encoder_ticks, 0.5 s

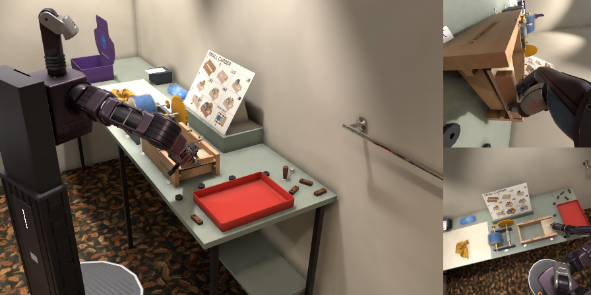R joints 35 92 -82 121 -76 -17 99, 404 -309 93, 68 -15 -72, 44 87 23, 7, tips 12 25 105, 20 43 105, 5 47 105, -9 36 47, -18 35 43. Torso joints 685. Base. Camera -732 -1359 963, 69 56 -47, 64 -77 1
2447,3096,1118,3425,1185,1849,3169,7,12,25,105,20,43,105,5,47,105,-9,36,47,-18,35,43,685,0,0,2048

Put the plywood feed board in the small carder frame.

2443,3091,1113,3419,1161,1839,3191,0,15,43,99,17,33,100,5,40,102,-9,36,47,-18,35,43,685,0,0,2048
